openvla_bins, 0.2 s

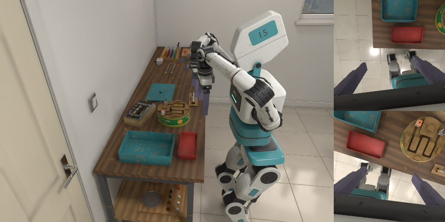R 169 -130 1485, 3 84 54, -3 -54 84, 128. L 175 -30 1207, 3 84 55, -3 -55 84, 128. Base. Camera 1025, -3 -84 -54

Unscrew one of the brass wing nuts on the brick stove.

128 128 128 128 128 128 255 128 128 128 128 128 128 255 146 129 148
